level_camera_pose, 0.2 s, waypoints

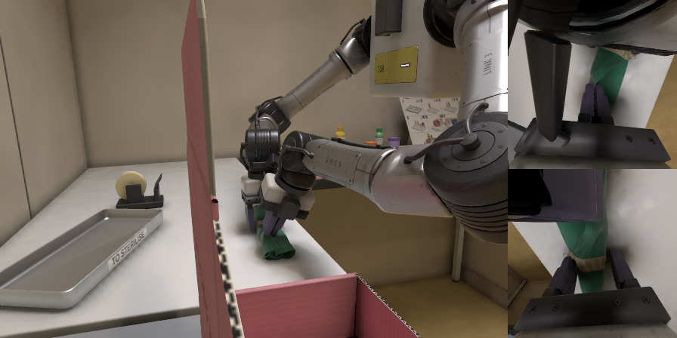R 15 291 781, 0 100 0, -98 0 -20, 56. L 25 268 690, -38 88 27, 92 34 19, 2. Base. Camera 313, -1 21 98, 100 3 0
R504573445500600500402500480056 L506567422462588527592534519002 B500500500

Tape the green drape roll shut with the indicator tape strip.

R503572445 L506567422462588527592534519000
